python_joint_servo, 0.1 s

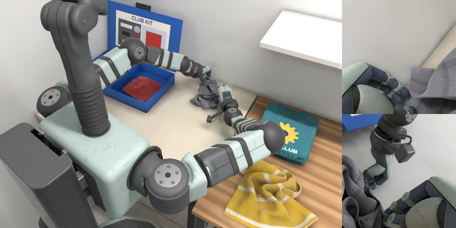R joints 95 25 44 84 -33 17 -86, 651 -15 53, 59 41 -70, 46 54 70, 0, tips 13 33 105, 19 41 105, 5 40 106, -10 38 102. L joints 107 -3 21 58 22 4 -5, 730 115 16, 24 1 -97, -97 -7 -24, 15, tips 12 -26 104, 18 -54 106, 3 -54 105, -11 -55 102. Torso joints 638. Base. Camera -192 -446 853, 54 46 -70, 64 -77 -1
right.servo_j([1.654, 0.442, 0.764, 1.460, -0.573, 0.302, -1.499])
right.gripper.move(0.000)
right.move_thumb(0.013, 0.033, 0.105)
right.move_index(0.019, 0.041, 0.105)
right.move_middle(0.005, 0.040, 0.106)
right.move_ring(-0.010, 0.038, 0.102)
left.servo_j([1.867, -0.059, 0.366, 1.015, 0.389, 0.077, -0.086])
left.gripper.move(0.015)
left.move_thumb(0.012, -0.026, 0.104)
left.move_index(0.018, -0.054, 0.106)
left.move_middle(0.003, -0.054, 0.105)
left.move_ring(-0.011, -0.055, 0.102)
torso.move(0.638)
base.move(0.000, 0.000, 0.000)

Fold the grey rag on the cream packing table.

right.servo_j([1.654, 0.442, 0.764, 1.459, -0.572, 0.301, -1.498])
right.move_thumb(0.017, 0.063, 0.089)
right.move_index(0.016, 0.026, 0.098)
right.move_middle(0.004, 0.030, 0.101)
right.move_ring(-0.010, 0.039, 0.102)
left.servo_j([1.864, -0.057, 0.368, 1.002, 0.390, 0.036, -0.091])
left.gripper.move(0.040)
left.move_thumb(0.012, -0.009, 0.104)
left.move_index(0.018, -0.062, 0.106)
left.move_middle(0.003, -0.062, 0.105)
left.move_ring(-0.011, -0.062, 0.102)
